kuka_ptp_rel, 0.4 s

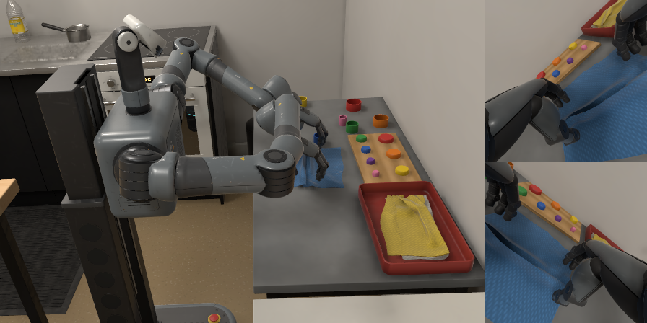R joints 85 18 -70 88 -132 94 -89, 492 146 41, 0 0 -100, 99 -13 0, 56, tips 17 11 124, 27 83 125, 6 83 125, -16 83 121. L joints 14 103 -29 131 60 -42 51, 516 325 40, 0 0 -100, -99 12 0, 57, tips 17 -10 124, 27 -84 125, 6 -84 124, -16 -85 121. Torso joints 543. Base. Camera 353 -1098 829, -4 86 -51, 100 1 -7

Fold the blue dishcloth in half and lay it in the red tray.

R: PTP_REL {A1 -0.09, A2 -0.28, A3 -0.53, A4 0.04, A5 -0.61, A6 -0.19, A7 0.52}
R: GRIP(55.9)
L: PTP_REL {A1 -0.10, A2 -0.43, A3 -0.18, A4 -0.23, A5 -0.40, A6 -0.02, A7 -0.08}
L: GRIP(57.8)
